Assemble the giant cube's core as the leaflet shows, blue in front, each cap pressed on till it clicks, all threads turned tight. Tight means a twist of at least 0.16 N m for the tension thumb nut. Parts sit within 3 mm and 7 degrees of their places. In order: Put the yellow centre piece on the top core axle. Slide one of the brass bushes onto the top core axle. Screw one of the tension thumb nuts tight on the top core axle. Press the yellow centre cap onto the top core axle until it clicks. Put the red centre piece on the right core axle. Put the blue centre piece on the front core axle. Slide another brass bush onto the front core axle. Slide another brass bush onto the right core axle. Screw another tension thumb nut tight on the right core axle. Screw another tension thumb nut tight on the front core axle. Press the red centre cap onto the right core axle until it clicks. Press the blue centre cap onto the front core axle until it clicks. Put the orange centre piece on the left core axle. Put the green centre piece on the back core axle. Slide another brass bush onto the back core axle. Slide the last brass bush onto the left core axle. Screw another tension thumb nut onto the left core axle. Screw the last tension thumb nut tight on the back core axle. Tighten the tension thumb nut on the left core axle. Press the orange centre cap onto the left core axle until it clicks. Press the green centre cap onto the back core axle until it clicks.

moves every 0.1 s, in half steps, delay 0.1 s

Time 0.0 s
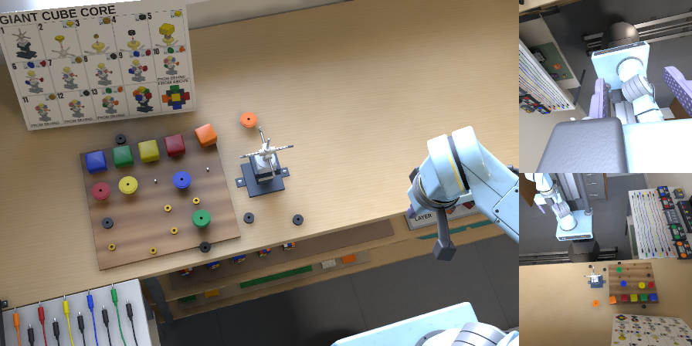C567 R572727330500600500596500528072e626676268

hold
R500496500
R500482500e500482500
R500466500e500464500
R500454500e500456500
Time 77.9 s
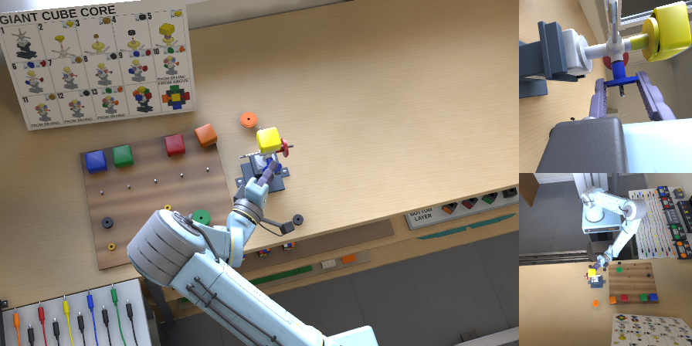C567 R521802381550500586500400500040e472727314

hold
R502500502500500500511
hold
hold
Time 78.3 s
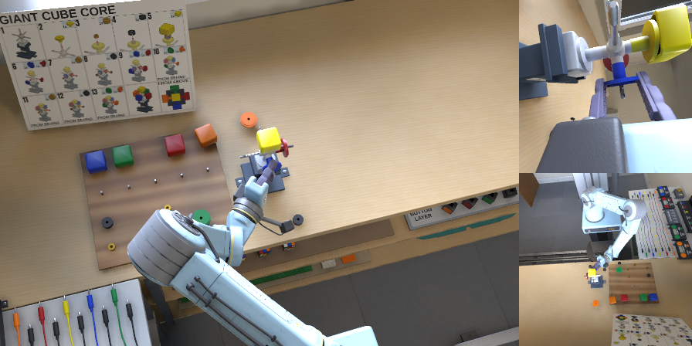C567 R521802381550500586500400500043e472727315

hold
R500500498
R500502492
R497504483
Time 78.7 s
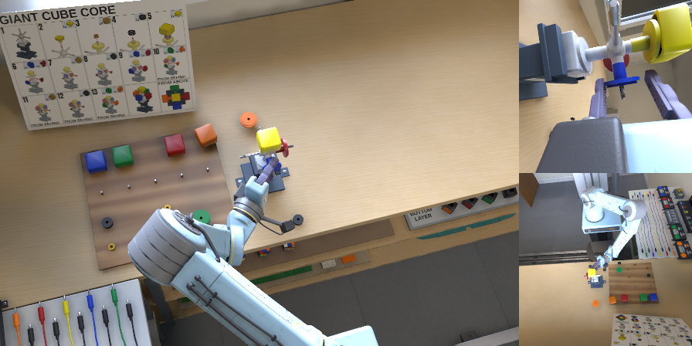C567 R521802381550500586500400500051e472727315

R495504475
R494504468498500500500
R483506464486500497500
R469510461470498496472
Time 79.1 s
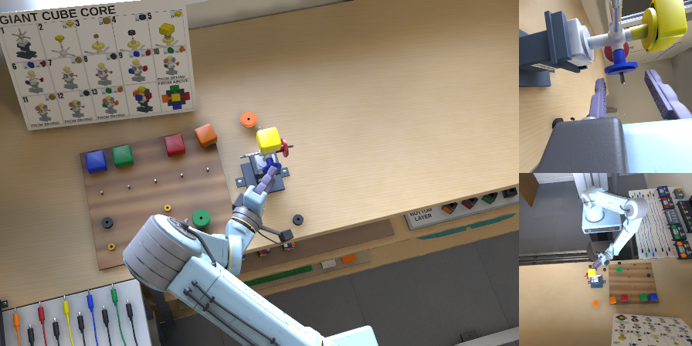C567 R520803375550501586499400502051e471727312

R446518454455498493500
R423526448445498489500
R407530447439496488500
R402530448437496489500
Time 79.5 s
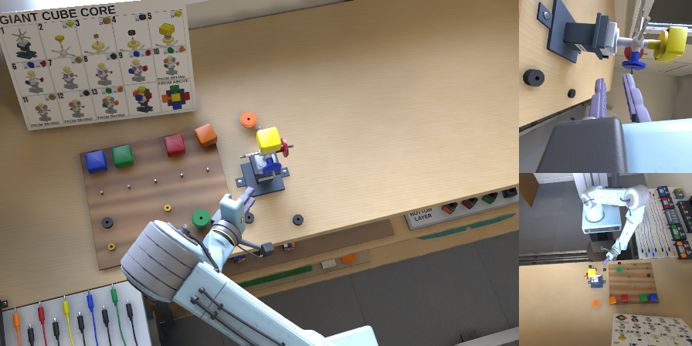C567 R506807365550528582492407536023e472715306

R400532449437498489500
R398532449437498489500
R402532452439496490500
R405530453441496488500
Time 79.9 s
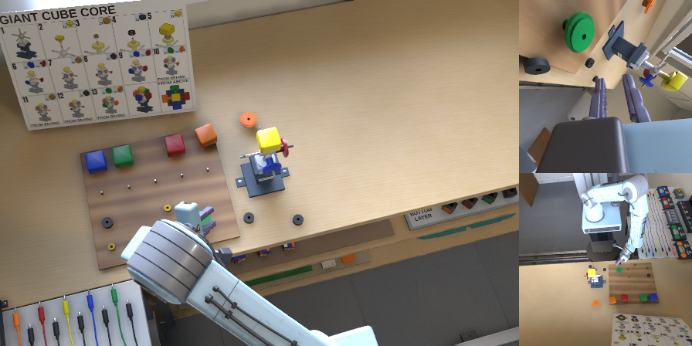C567 R484813353551558563483434573023e476706304

R407530455441498488500
R405532454439498490500
R416532459441498490500
R435528467449498490500
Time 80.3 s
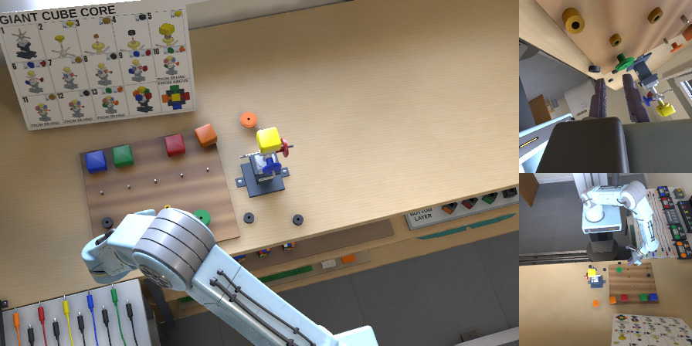C567 R464820343556575535477474594023e477711309

R459522480463498493500
R478516489475500495500
R493510496486500497500
R498504500
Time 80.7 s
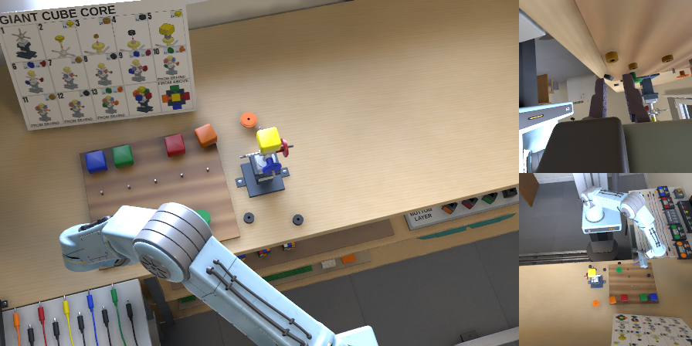C567 R456824338560579516475500597023e475721315

hold
hold
hold
hold
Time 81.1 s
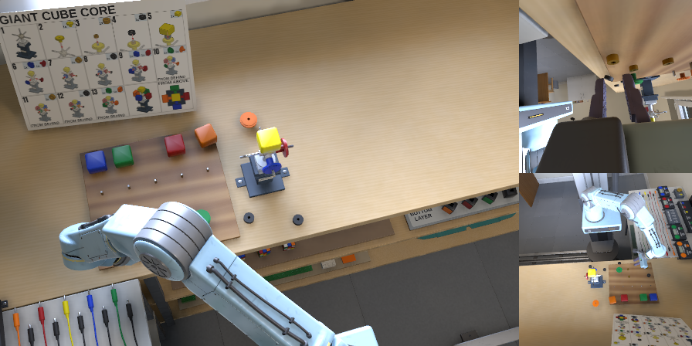C567 R456824339559579516474500597023e475721315

hold
hold
hold
R497512504
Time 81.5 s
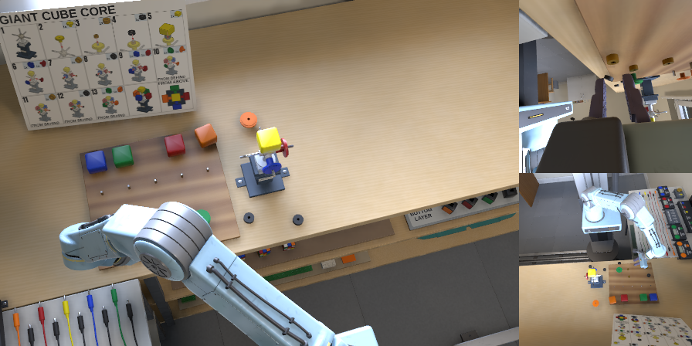C567 R456824339559579516474500597023e475721315

R495524505e496524511
R495528505
R499522504500500500477
R500514502
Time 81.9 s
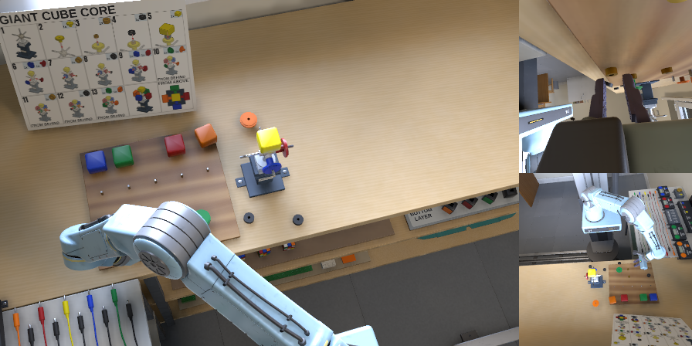C567 R455828340560579516475500597023e475724317

R500504502
hold
hold
hold
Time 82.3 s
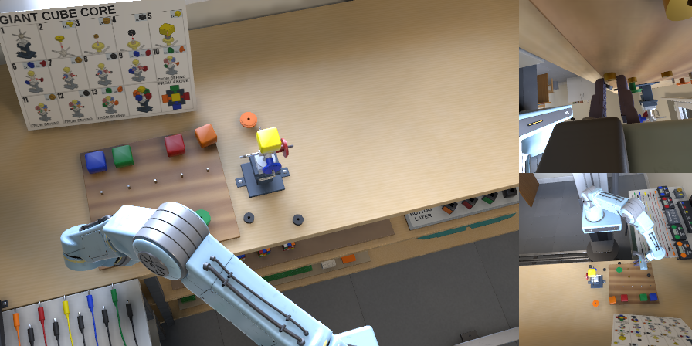C567 R455829340560579516475500597015e474726317

R500492502
R502480502502500500500
R513472505514498503500
R528468512530496504500
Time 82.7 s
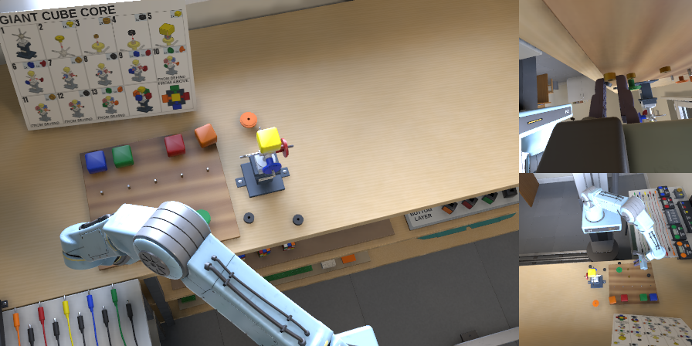C567 R456826340559579519474496596015e475722316

R555460523546494505500
R577454532556492507500
R595454537560492506500
R598456540562492506500e494462450
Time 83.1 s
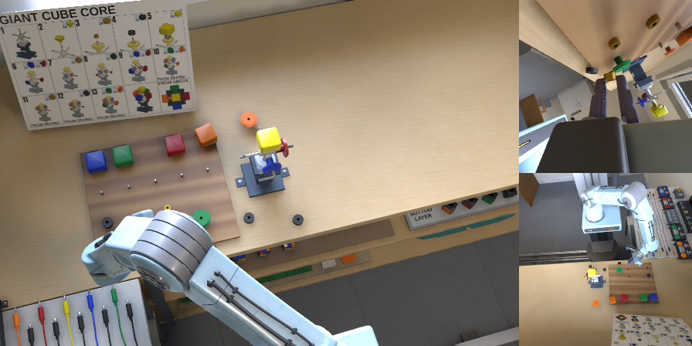C567 R468818346554570546471464589015e476711309

R598458542562492506500e488482457
R596458542562492506500e481502464
R597460544564492507500
R603460545566490507500
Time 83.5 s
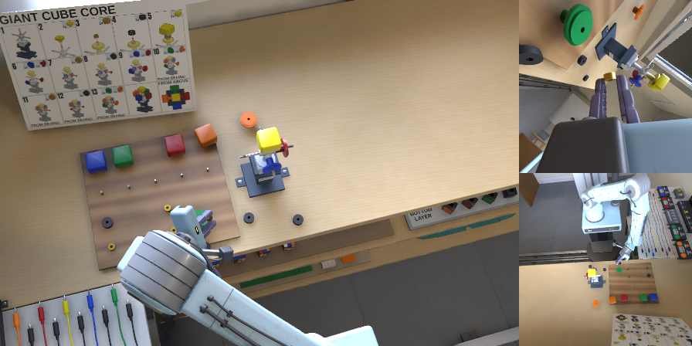C567 R490809355547545576470427562015e474707300

R603462545566490507500
R601462547566492507500
R583468543560492506500
R566474538552492504500
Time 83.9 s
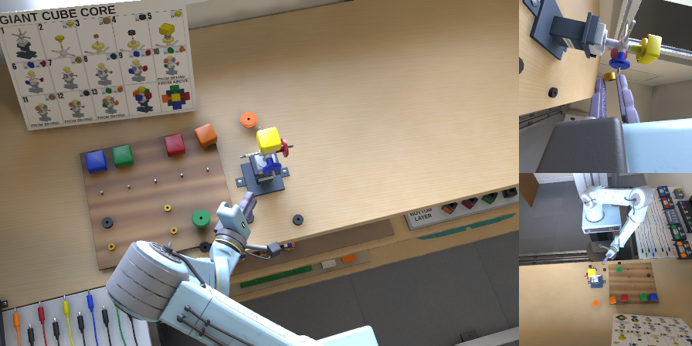C567 R511801365541507591473406520015e467720300

R544482527540494502500
R525490517526496501500
R509496508512498500500
hold
